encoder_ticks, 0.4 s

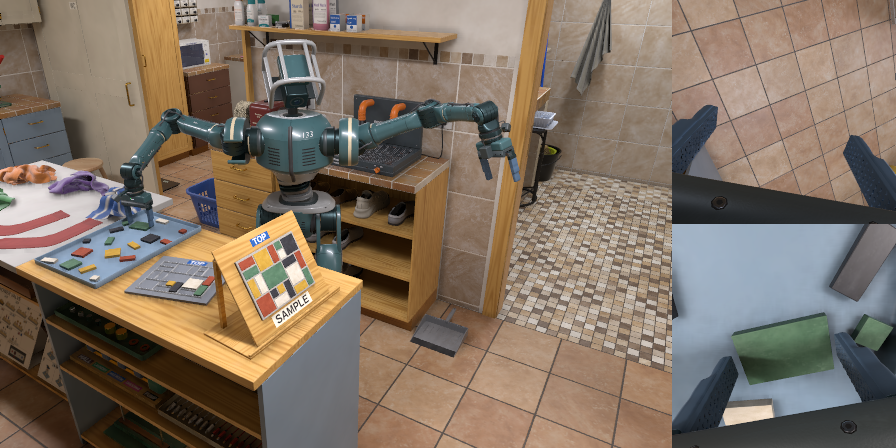R joints 74 123 -100 107 -88 66 0, 158 -597 888, -1 0 -100, -29 -96 0, 85. L joints -23 116 25 57 94 -88 -82, 417 693 1183, 13 34 -93, 85 45 28, 110. Torso joints 406. Base. Camera 1945 214 1756, -90 -2 -44, -3 100 0
2892,3447,915,3270,1043,2801,2048,85,1784,3368,2332,2694,3122,1046,1120,110,406,0,0,2048

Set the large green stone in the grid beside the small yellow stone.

2891,3442,907,3267,1041,2792,2050,85,1785,3368,2332,2694,3122,1046,1120,110,406,0,0,2048
